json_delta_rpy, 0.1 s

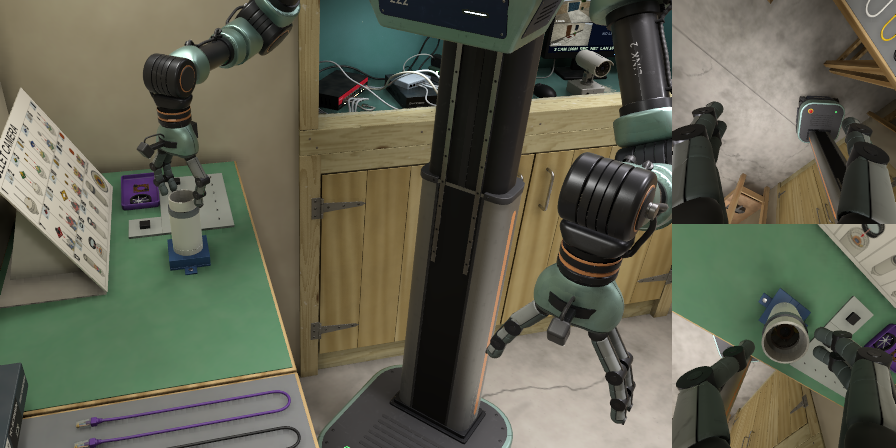R 351 -392 993, 0 -1 -100, 0 -100 1, 66, tips 0 -42 145, 12 41 147, -12 41 147. L 489 382 1089, 0 0 -100, 0 -100 0, 126, tips 0 75 145, 12 -74 147, -12 -74 147. Base. Camera 1087 489 1627, -69 -49 -53, -59 81 3

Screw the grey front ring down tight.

{"right": {"position": {"x": -2.7, "y": 3.5, "z": 11.8}, "rotation": {"roll": 0.0, "pitch": 0.0, "yaw": 1.1}, "grip": 0.72}}
